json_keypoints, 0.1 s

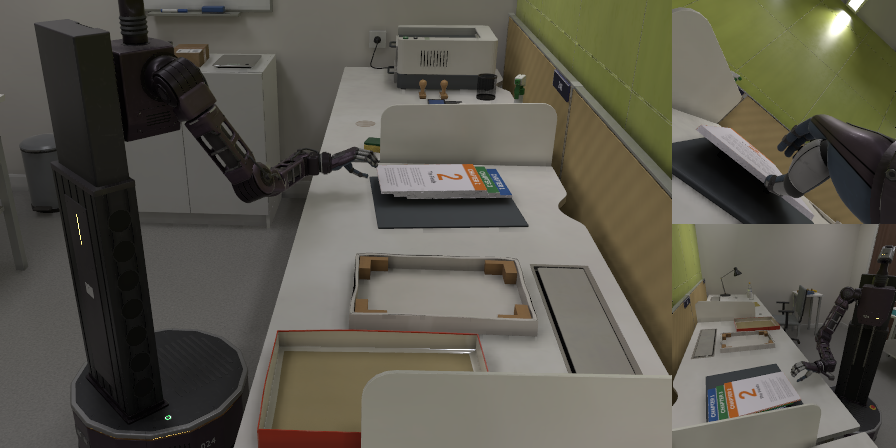R 606 -260 77, 63 -52 -57, 44 -36 82, 33, tips 13 16 104, 18 62 105, 4 62 105, -10 62 102, -23 63 92. Base. Camera -748 -1670 812, 59 68 -42, 75 -66 -1
{"arm": {"points": [530.5, -197.0, 145.3, 594.6, -250.0, 54.8, 618.1, -269.3, 98.4], "thumb": [12.6, 16.1, 104.5], "index": [17.7, 61.6, 105.3], "middle": [3.6, 62.3, 105.3], "ring": [-10.2, 61.6, 102.5], "little": [-22.9, 63.0, 91.7]}, "base": [0.0, 0.0, 0.000]}

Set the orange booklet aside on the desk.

{"arm": {"points": [530.0, -197.8, 145.8, 595.9, -252.1, 58.5, 615.9, -268.5, 95.4], "thumb": [12.6, 24.2, 103.5], "index": [17.7, 58.6, 105.3], "middle": [3.7, 61.3, 105.3], "ring": [-10.2, 60.6, 102.5], "little": [-22.9, 62.7, 91.7]}, "base": [-0.1, -0.2, 0.000]}
